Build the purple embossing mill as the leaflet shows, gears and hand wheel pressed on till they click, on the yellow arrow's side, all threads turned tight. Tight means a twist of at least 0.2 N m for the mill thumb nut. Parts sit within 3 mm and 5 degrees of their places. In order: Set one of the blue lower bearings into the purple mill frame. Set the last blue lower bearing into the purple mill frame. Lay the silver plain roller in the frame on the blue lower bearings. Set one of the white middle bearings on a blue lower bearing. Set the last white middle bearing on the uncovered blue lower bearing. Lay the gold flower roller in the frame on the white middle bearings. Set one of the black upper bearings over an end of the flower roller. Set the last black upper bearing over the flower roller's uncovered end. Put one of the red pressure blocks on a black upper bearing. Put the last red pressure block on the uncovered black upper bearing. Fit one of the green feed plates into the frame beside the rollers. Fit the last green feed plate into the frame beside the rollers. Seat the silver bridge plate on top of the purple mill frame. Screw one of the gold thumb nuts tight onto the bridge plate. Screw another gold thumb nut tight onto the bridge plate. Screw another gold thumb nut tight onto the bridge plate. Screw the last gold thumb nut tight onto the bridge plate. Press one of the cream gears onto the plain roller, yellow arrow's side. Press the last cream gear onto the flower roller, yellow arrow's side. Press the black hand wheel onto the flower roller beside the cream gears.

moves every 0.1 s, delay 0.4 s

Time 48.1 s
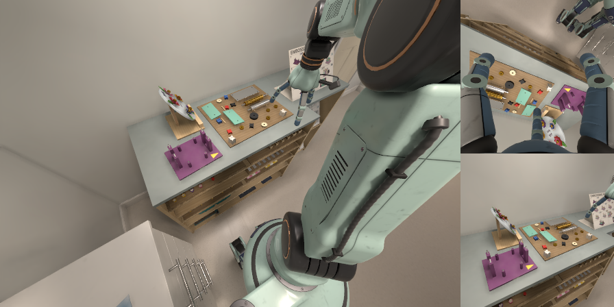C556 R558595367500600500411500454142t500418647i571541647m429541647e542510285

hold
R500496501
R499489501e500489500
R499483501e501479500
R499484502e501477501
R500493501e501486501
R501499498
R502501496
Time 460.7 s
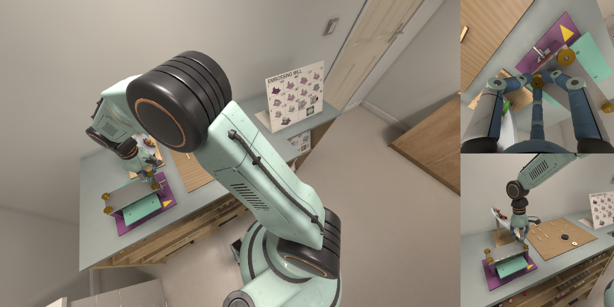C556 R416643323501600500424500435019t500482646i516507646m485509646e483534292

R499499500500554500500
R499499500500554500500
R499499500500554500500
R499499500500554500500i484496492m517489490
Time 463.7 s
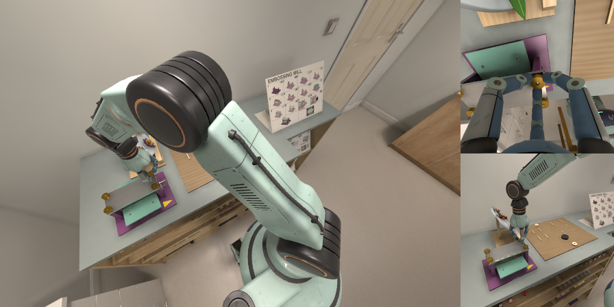C556 R416643323500600500599500484021t500482646i516509646m484509647e484534292

hold
R500500500500496500500
R500500500500477500500
R500500500500457500500
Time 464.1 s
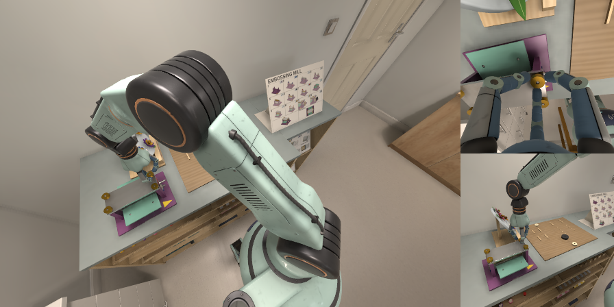C556 R416643323500600500599500483030t500477646i520512646m480511647e484534292

R500500500500448500500
R500500500500446500500
R500500500500446500500
R500500500500446500500
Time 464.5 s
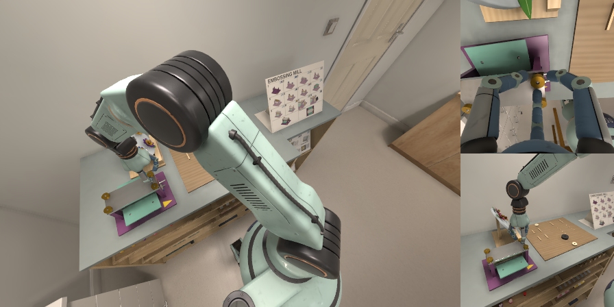C556 R416643323500600500600500499036t500474647i522513646m478513647e484534292

R500500500500446500500
R500500500500446500500
R500500500500447500500
R500500500500445500500
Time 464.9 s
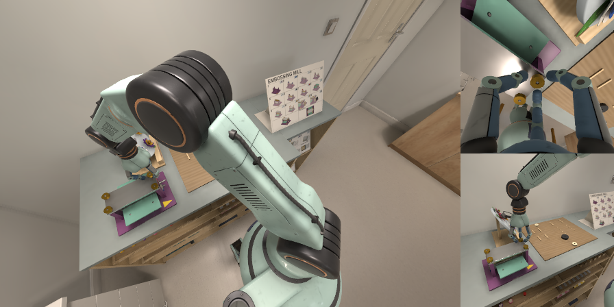C556 R416643323500600500577500564036t500474647i522513646m478513647e484534292

R500500500500446500500
R500500500500447500500
R500500500500446500500
R500500500500446500500
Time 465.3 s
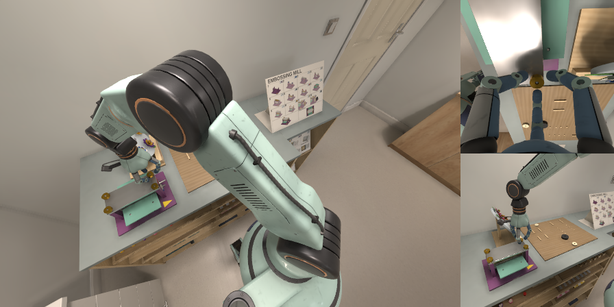C556 R416643323500600500494500600036t500474647i522513646m478513647e484534292

R500500500500446499500
R500500500500446499500
R500500500500446500500
R500500500500446500500
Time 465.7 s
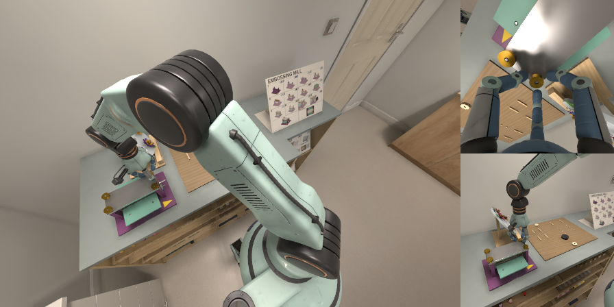C556 R416643323500600500423500564036t500474647i522513646m478513647e484534292

R500500500500446500500
R500500500500445500500
R500500500500446500500
R500500500500447500500
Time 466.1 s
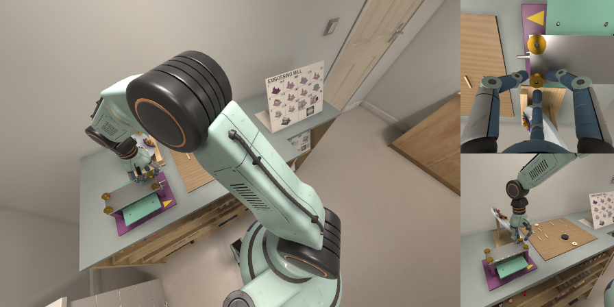C556 R416643323500600500401500486036t500474647i522513646m478513647e484534292

R500500500500447500500
R500500500500446500500
R500500500500445500500
R500500500500446500500
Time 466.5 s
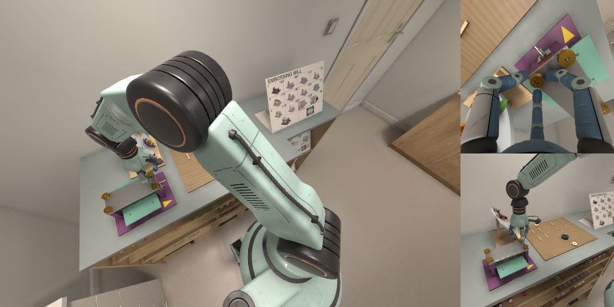C556 R416643323501600500444500417036t500474647i522513646m478513647e484534292

R500500500500446500500
R500500500500450500500
R500500500500469500500
hold
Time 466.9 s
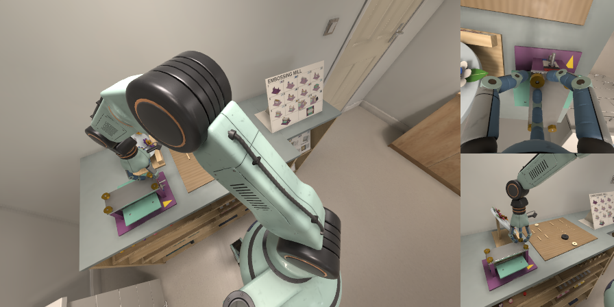C556 R416643323501600500522499403036t500474647i522513646m478513647e483534292

hold
hold
hold
hold
